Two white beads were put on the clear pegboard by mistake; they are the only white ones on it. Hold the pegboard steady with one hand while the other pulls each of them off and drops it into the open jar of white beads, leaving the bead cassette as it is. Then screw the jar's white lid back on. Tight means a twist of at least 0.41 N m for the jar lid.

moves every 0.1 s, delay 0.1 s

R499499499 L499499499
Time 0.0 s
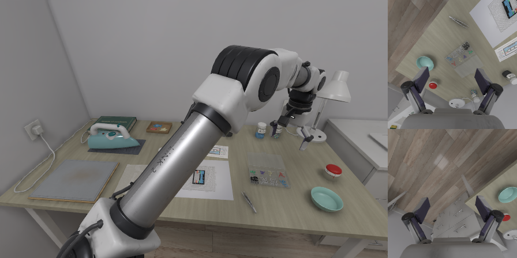C533 R659603280500600500437500577096e600525232 L581594376500600500437500578096e520522327

R499497499 L499497499
R499492499e503498502 L499492499e503498502
R499484499e503489502 L499484499e503489502
R498476499e503481502 L499476499e503481502
R498470499e502478502 L498470498e503479502
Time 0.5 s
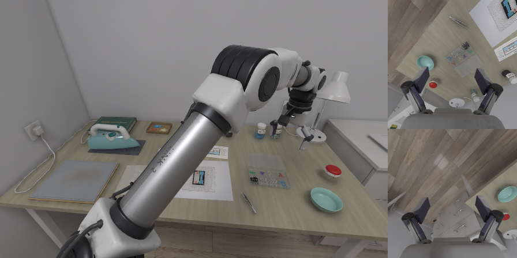C533 R659602280500600500437500577096e600524232 L581594376500600500437500578096e520522327

R499469499e502479502 L498469499e502479502
R499471499e502480502 L499471499e503480502
R499475499e503481502 L499475499e503481503
R499475499e503481502 L499475499e503481502
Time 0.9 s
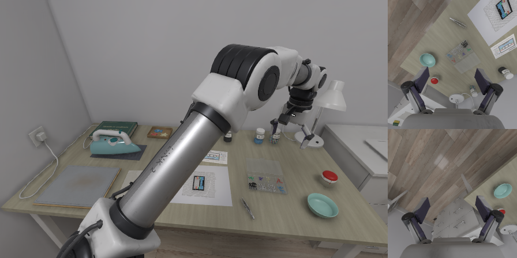C533 R659601280500600500437500577096e600524232 L581592376500600500437500578096e520522327

R499475499e503481502 L499475499e503481503
R499474499e503481502 L499474499e503481503
R499475499e503481503 L499475499e503481503
R499475499e503481503 L499475499e503481503
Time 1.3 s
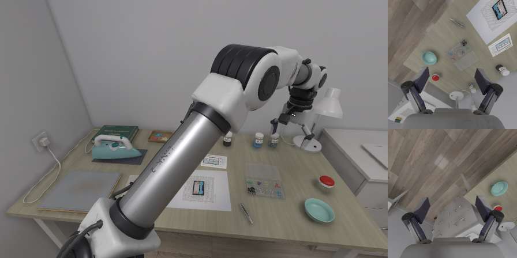C533 R659601280500600500437500577096e600524232 L581592376500600500437500578096e520522327

R499476499e503481503 L499476499e503481503
R499480499e503482503 L499480499e504482503
R498487499e504488503 L498487499e504487503
hold
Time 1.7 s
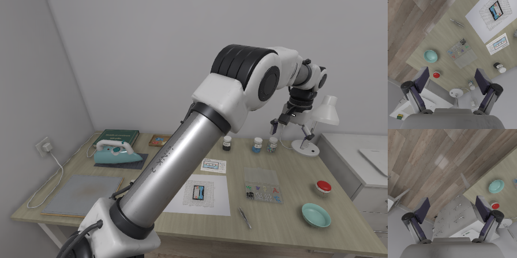C533 R659601280500600500437500577096e600524232 L581593376500600500437500578096e520522327

hold
hold
hold
R499498499
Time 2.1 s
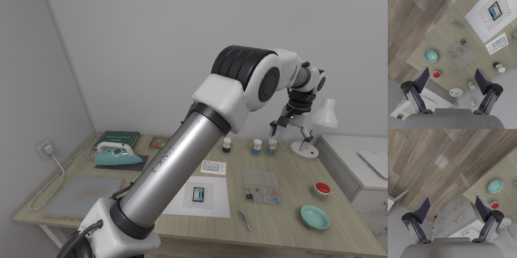C533 R659603280500600500437500577096e600525232 L581594376500600500437500578096e520522327

L498500498500502500460
L493518496500513501460
L488540493501527502460
L483556491501537503460
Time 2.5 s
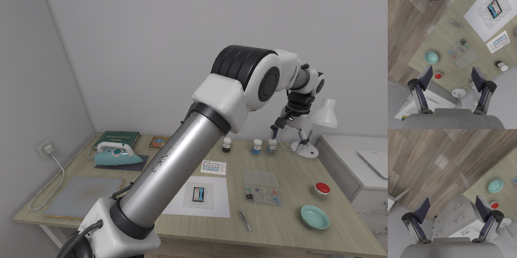C533 R659603280500600500437500577096e600524232 L580598376499600500444500583073e520522327

L482560490501540503466
L481558490501540503500
L481559490501540503500
L481558491501541503500
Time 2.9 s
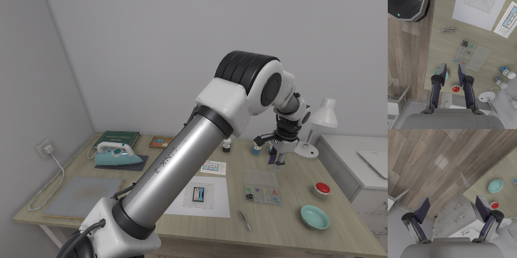C533 R659603280500600500437500577096e600525232 L573620373496600502492497600026e522525328

L482559491501540503500
L482558491502540503500
L482559490502540503500
L482559490501541503500
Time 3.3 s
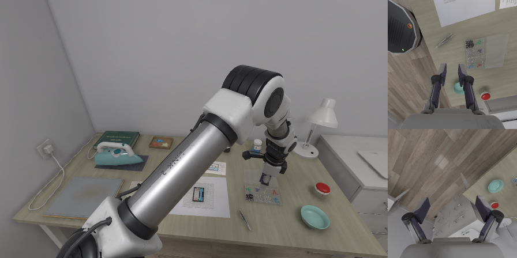C533 R659603280500600500437500577096e600524232 L567643370494600507543497590026e525531330

L482559491501540503500
L482559491501540503500
L482558491501539503500
L485554492501533502500
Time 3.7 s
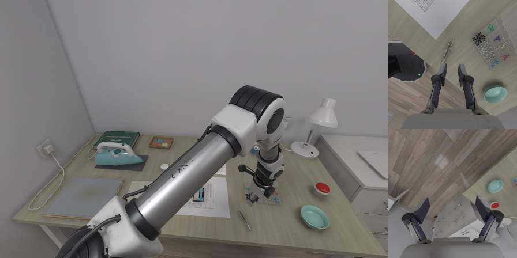C533 R659603280500600500437500577096e600524232 L561665367494599510582499557026e530542334

L489549494501525501500
L493542497501514500500
L496536498
L498523499501502500500
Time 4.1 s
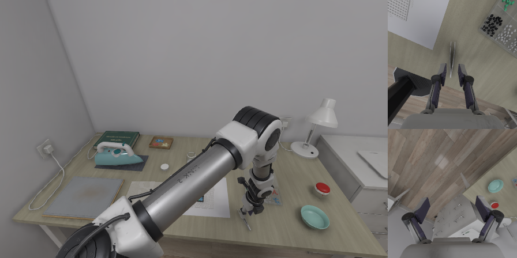C533 R659603280500600500437500577096e600524232 L557684365496599513595500530026e533556337

hold
hold
hold
hold
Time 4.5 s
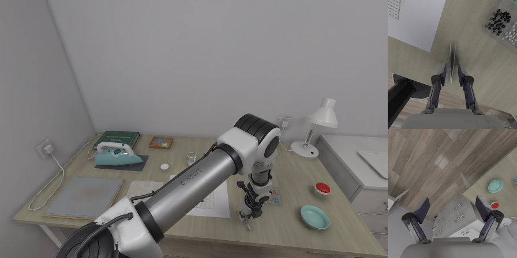C533 R659603280500600500437500577096e600524232 L557688365496599513596500529026e534562338

hold
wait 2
L498498499
hold
hold
